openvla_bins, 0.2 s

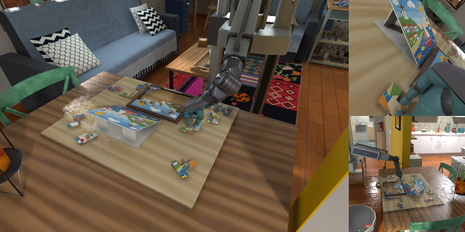R 73 32 850, 0 78 63, -95 -19 24, 0, tips 16 39 122, 19 62 122, 6 36 87, -9 31 78, -19 32 70. Base. Camera 596, 0 -78 -63

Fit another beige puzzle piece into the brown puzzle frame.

128 127 127 128 128 128 1 128 128 128 128 128 128 128 128 128 128 128 128 128 128 128 128 128 128
